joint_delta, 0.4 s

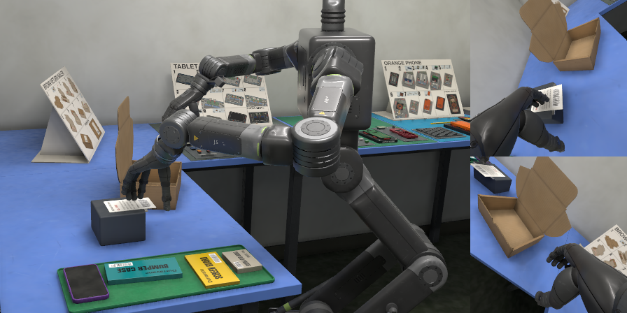R joints 58 67 -66 125 54 -60 36, 424 -220 142, 0 0 -100, 91 42 0, 62, tips 15 8 124, 21 85 125, 4 85 125, -12 86 122, -27 88 109. L joints 34 68 -36 104 82 -56 -19, 455 327 107, -1 0 -100, -75 66 0, 86, tips 15 1 126, 21 -99 126, 4 -101 126, -13 -101 122, -28 -101 104. Torso joints 283. Base. Camera 290 1723 623, -2 -96 -28, -100 1 4

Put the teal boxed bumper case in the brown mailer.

R500499500500500500499499t500500500i500500500m500500500r500500500 L540482537233711332038506t500506499i500499499m500500500r500500500l500499500 B500500500
